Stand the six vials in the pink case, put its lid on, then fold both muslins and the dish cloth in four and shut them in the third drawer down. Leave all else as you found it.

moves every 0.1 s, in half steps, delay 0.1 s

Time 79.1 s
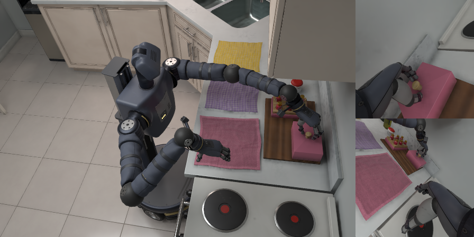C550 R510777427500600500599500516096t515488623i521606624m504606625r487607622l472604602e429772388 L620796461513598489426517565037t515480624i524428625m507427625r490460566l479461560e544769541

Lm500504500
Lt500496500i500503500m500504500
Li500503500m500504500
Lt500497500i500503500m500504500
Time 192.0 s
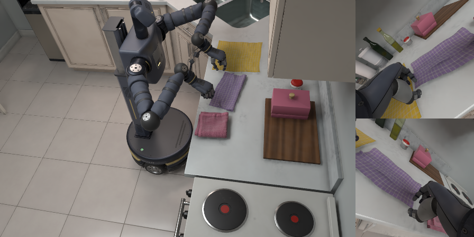C550 R512806543513599495593486466012t515528624i515566625m507544574r490540566l479539559e441783486 L533806595513599495407514533012t515472624i516434625m507456574r490459566l478461559e526761684

R498456500 L498456500
R502472500 L502472500
hold
R500500500
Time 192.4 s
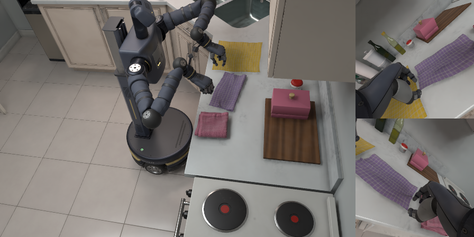C550 R512799543513599495593486466012t515528624i515566625m507544574r490540566l479539559e443779487 L533799596513599495407514533012t515472624i516434625m507456574r490459566l478461559e525756685

hold
R500500500t500505500i500497500 Lt500497500i500502500
R508502497i500496500 L506504497t500496500i500503500
R518506495500500502500t500501500i500499500 L515506494500500502500i500503500
R527510492501500504500t501506498i501494498m500500499r500500499 L525508490501500504500t500500501
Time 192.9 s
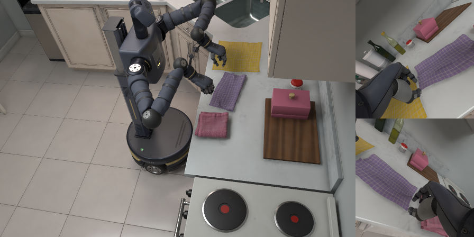C550 R513799542513599495593486466007t515532625i515563625m507544574r490540566l479539559e443779487 L534799595513599495407514533008t515469624i516436625m507456574r490459566l478461559e525757685

R535512489501500506500t500501500i500498500m499500500r499500500 L532512487503500506500t500496499i500504499
R537512489503500506500t501507498i501494498m500500499r500500499 L534512487503500506500t500499500i500502500
R537512489503498504500t501513496i502489496m500500497r500500497l500500497 L534512487501500506500t500493498i500505499r500500499
R537510489503498504500t502518493i503483493 L534512487501500506500t500501501i500500501r500501500
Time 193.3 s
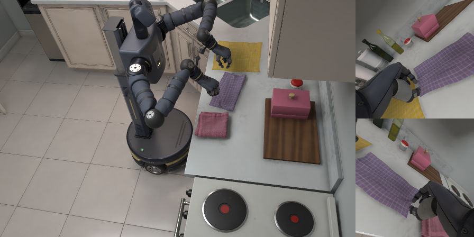C550 R520802540509600497593491466000t516537623i516558624m506544574r490540565l479539559e446781488 L541802592509600497406509534004t515467624i516439625m507456574r490459566l478461559e526759683

R537510489501500506500i502488496m500500497r500500497 L534512487503500506500t500495499i500504499
R537512489501500506500t501507497i501493498m500500497r500500497l501501498 L534512487503500506500t500503501i500498501r500500501e502502488
R537514489501500504500t499489503i499509503m500500503r500500502l500499503 L534512487501500506500
R534514487503500504500m500499504r500500502l500499503 L532512487501500504500
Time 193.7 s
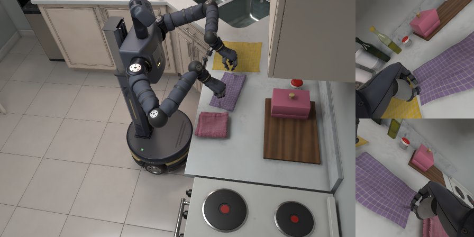C550 R528804538504600498594495466000t516542621i517553623m506544570r490540561l479540556e450782490 L548805590504600499406504534002t515465624i516441625m507456574r490460566l478461559e527761680

R531514489503500504500i499508503 L529516488501500504500
R523520493i499503501m500500501r500500502l500500501 L521520491501500504500
R518526495500500502500t500499500 L513526494
R508528499r500500502 L506528497
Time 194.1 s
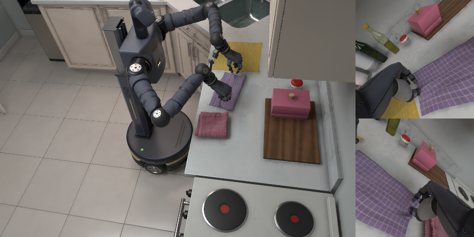C550 R534808536502600499594498466006t515532624i516561626m506543574r490540565l479539559e453783491 L553809587500600499406501534004t515467624i516439626m507456574r490460566l478461559e527763678

R502526500 L502526500
R500520500 L500520502
R500514500 L500512502
L500506500
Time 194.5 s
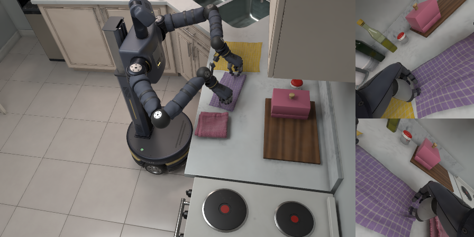C550 R535814536501600499594499466006t515532624i515561625m506543574r490540566l478539559e452785491 L554814587501600499406501534004t515467624i516439626m507456574r490460566l478461559e528767677

hold
hold
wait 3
R498502500 L500502500
R498504500 L500504500
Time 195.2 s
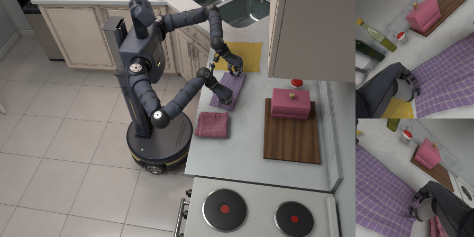C550 R535814535501600499594498466006t515532624i515561625m506543574r490540566l478539559e452786491 L554814587501600499406501534004t515467624i516439626m507456574r490460566l478461559e528767678

R500504500 L500506500
R500504500 L500506500
R500506500t500501500 L500506500
L498506502
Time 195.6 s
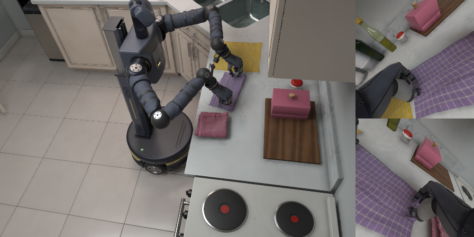C550 R534815535501600499594498466006t515532624i515561625m506543574r490540566l478539559e452786491 L554815587501600499406501534004t515467624i516439626m507456574r490460566l478461559e528768677

R500504500
R500504500t500503500i500495499 L500506500
R500506500t501508498i502490497m500500497r500500498l500501498
Rt501513496i502486495r500500497l501500497 L500508500
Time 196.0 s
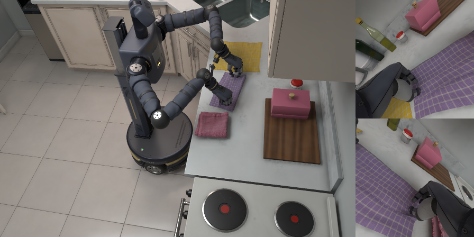C550 R534816535502600499594498466002t515534624i516559625m506543574r490540566l478539559e452786491 L554816587501600499406501534004t515467624i516439626m507456574r490460566l478461559e528768678

Rt499497501i499505501m500500501r500500501l501500501 Lt500501500
Rt499492503r500500502l500500502
Rt499490503l500500502 Lt500502500
Rt499491502 Li499499500
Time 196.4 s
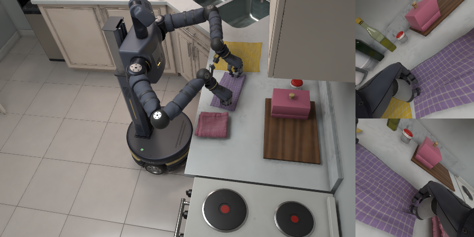C550 R534816535502600499594498466000t515537624i516560625m507544574r490540566l479539559e452786491 L554816587501600499406501534004t515467624i516439626m507456574r490460566l478461559e528768678

Rt500492501
Rt500493501 Lt500502501
Rt500494501
R500506502t500493501i500502500 Lt500503501i499498500
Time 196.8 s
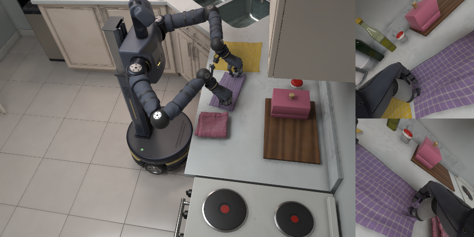C550 R534816535502600499594498466006t515532624i515561625m507544574r490540566l479539559e452786491 L554816587501600499406501534004t515467624i515439625m507456574r490460566l478461559e528768678

R498506502t500484500i499510500 Lt500513500i499488499
R496506503t501474499i500518500 L496506503t501525500i499478499
R494506501t501465497i500524500 L494506503t501536498i500468497
R494506501t501466496i500520500 L492506503t501537497i500475499
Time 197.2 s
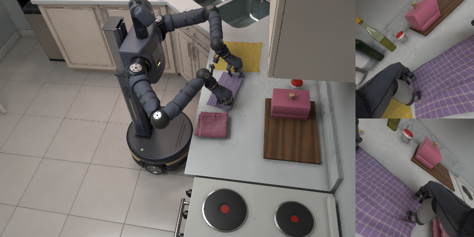C550 R534816536502600499594498466029t515515624i515574625m507544574r490540566l479539559e452786491 L553816587501600499406501534026t515481624i514423625m507456574r490460566l478461559e528768678

R494506503t501476496 L492508503t501528496i501491501
R494504503500500498500 L494506503500500498500t501515497i500502502
R494502501t500508502i500503500 L496502503t501505499
R494502501t499516504i500503500 L494504501t500498500i500505500
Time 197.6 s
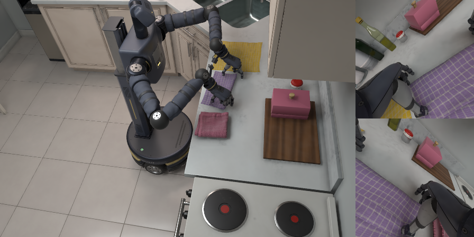C550 R533816536502600499594498466066t516486620i515590625m506544574r490540566l479539559e451787490 L552817588501600499406502534068t516514621i515406625m507456574r490460566l478461559e528768678

R494504503t499515503 L494504501t499493501i500505500
R494504503t499513502i500499500 L494504503t499490501
R496506501t500512501 L494506503t500489502
R498506500t500511501 L496506503t499492501
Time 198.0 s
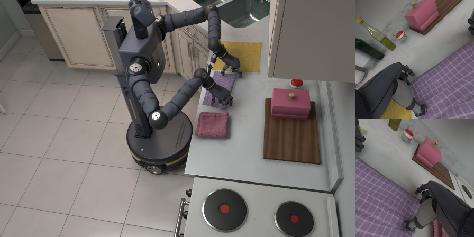C550 R531816537502600499594498466053t515499624i515591625m506544574r490540566l479539559e450786490 L551816588501600499406502534059t516507622i515410625m507456574r490460566l478461559e528768679

R498506500t500510501 L498506502t499494501
R496506501 L498506500t499495500i500499500
R496506501 L498506500t499496500
R496506501 L498506502t499496500
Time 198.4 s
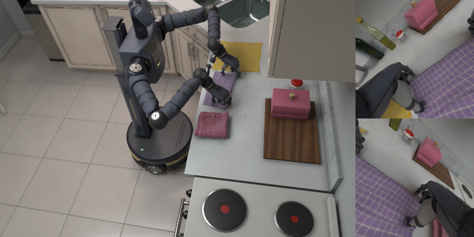C550 R530816537502600500594498466046t515506624i515590625m506544574r490540566l479539559e450786490 L549816589501600499406501534053t515501622i515411625m507456574r490460566l478461559e528768679

R496506501t501503500 L498506502t500497501
R496506501t501501500 L498506502t500497501
R496506501t501499500 L496506503
R496506501t501498500 L496506503t500498500
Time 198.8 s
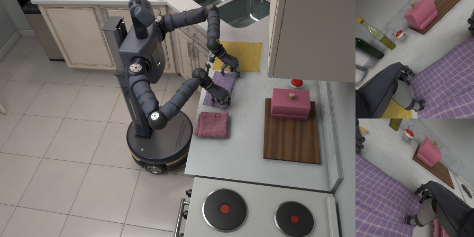C550 R529816537502600500594498466043t515509624i515590625m506544574r490540566l479539559e449786490 L548816589501600499406501534049t515498623i515410625m507456574r490460566l478461559e528768679

R494506503t500496500 L496506503t500498500
R494506503t500495500 L494506503
R496506501t500494500
R498504500 Lt500500501
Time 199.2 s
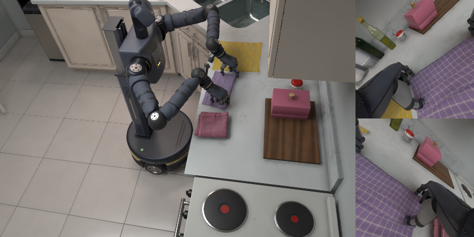C550 R528816538502600500594498466045t515507624i515590625m506544574r490540566l479539559e449786490 L547816589501600499406501534045t515494623i515410625m507456574r490460566l478461559e528768680

Rt500495500
hold
L500506502t501501500
hold
Ri500499500 Lt501499500i500502500
R500498500t500508500i500491500 L502500500t500490501i500510501
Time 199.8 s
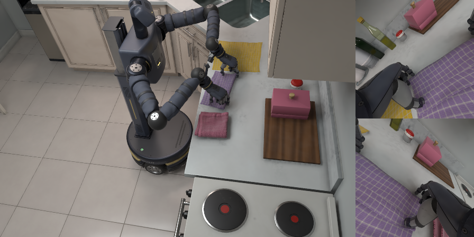C550 R528816538502600499594498466050t515503624i515590625m506544574r490540566l479539559e449786489 L547816590501600499406501534045t515493624i515411625m507456574r490460566l478461559e528768680

R500490500t500511500i500488500 L502490500502500500500t500487501i500513500
R500480500t500511500i500488500 L502480500t500488501i500512500
R500476500t500510500i500488500 L500474500t500491500i500512500
R500480500t500509500i500488500 L498480500t500492500i500512500
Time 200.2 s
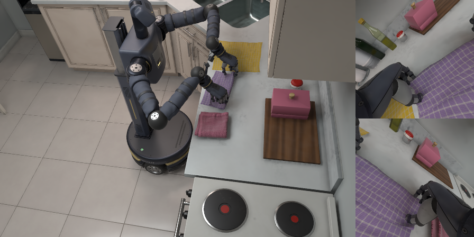C550 R528813538502600499594498466032t515513625i515577625m506544574r490540566l479539559e449785489 L547813590501600500406501534025t515481625i515424625m507456574r490460566l478461559e528767679

R502488500t500509500i500488500 L500488500t500491500i501513500
R504494499t500509500i500494500 L502496500t500490500i500506500
R504498497t500510500i500494500 Lt500496500i500505500
Rt500501499i500497499 L502500500t500498500i500502500
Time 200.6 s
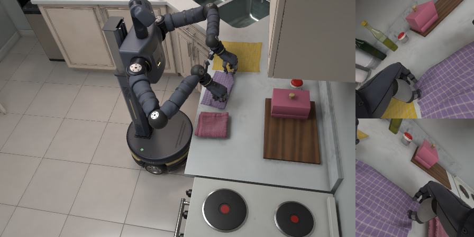C550 R528811538502600499594498466015t515524625i515565626m507543574r490540566l479539559e450784490 L547811589501600500406501534008t515470625i515437626m507456574r490460566l478461559e528765679

R502500500t501508498i502487497m500500498r500501498l500500499 Lt501492497i502511497m500500499r500500499l501500499
Rt500504500i500498500m499500500r500501500l500500501 Lt500498500i500501500m500500501l501500500
R502502500t500503501m500500501l500500501
R502502500t500502501r500500501 L502500500
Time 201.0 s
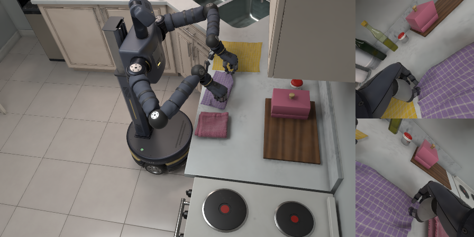C550 R529811538502600499594498466005t515531624i516558625m506543573r490541566l479539560e450784490 L548811589501600500406501534002t515466624i516442625m507456574r490460566l479461559e528766679

R502500498t501505498i501495498m500500499r500500499l500500499
R504500497t500501500i500501500m499500500r500499500
hold
Rm500500501
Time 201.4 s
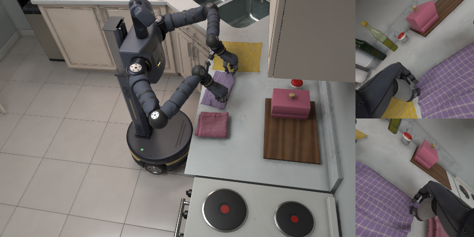C550 R529811537502600499594498466003t515533624i516558625m506544574r490540566l478539559e450784490 L548811589501600500406501534005t515468625i515440626m507456575r490460566l479461559e528766679

Rl500500501
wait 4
R500504500 L502506502
R500514500 L500514502
R500518500 L500516500
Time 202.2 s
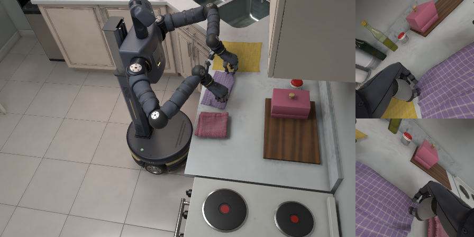C550 R529811537502600499594498466005t515532625i516560625m506544575r490540566l478539560e450785490 L548811589501600500406501534005t515468625i515440626m507456575r490460566l479461559e528766679

R500514500 L500514500
R500508500 L500508500
L500504500
hold
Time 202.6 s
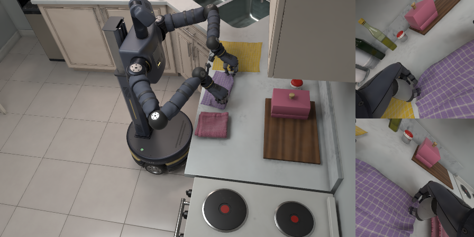C550 R529814537502600499594498466005t515532625i516560625m506544575r490540566l478539560e449786490 L548814590501600500406501534005t515468625i515440626m507456575r490460566l479461559e528767680

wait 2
R500502500
L498504500
R500502500 L498506500
R500504500 L500506500
